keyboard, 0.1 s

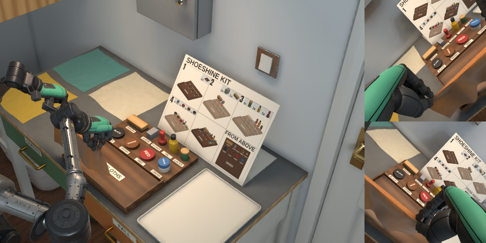R -256 989 1058, 1 100 1, 60 -2 80, 0, tips 16 30 124, 24 44 123, 6 44 123, -11 43 56, -22 42 51. L -401 987 1197, -1 100 0, -81 -1 -59, 0, tips 15 -36 124, 22 -48 125, 3 -46 123, -10 -43 56, -22 -42 51. Base. Camera 1172, 0 65 76, 100 -1 0

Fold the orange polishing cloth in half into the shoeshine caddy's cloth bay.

R> d4 s12 L> d5 s12
